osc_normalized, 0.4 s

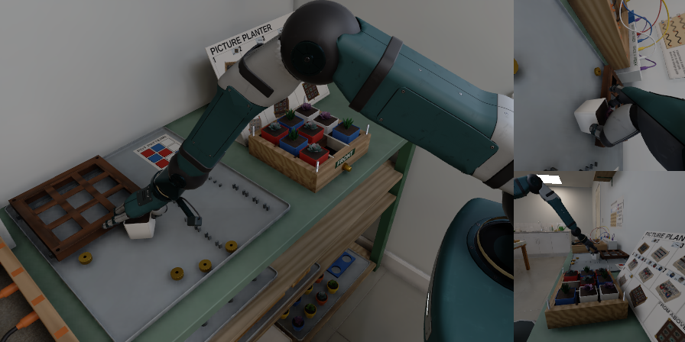R 730 15 55, 26 -42 -87, 79 61 -6, 70, tips 17 41 121, 26 143 97, 5 108 125. Base. Camera 220 476 730, 35 -68 -65, -89 -45 -1

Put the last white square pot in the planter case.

[0.003, -0.009, 0.014, -0.122, -0.063, 0.135, -0.14, 0.000, 0.000, 0.000, 0.000, 0.000, 0.000, 0.000, 0.000, 0.000, 0.000, 0.000, 0.000]
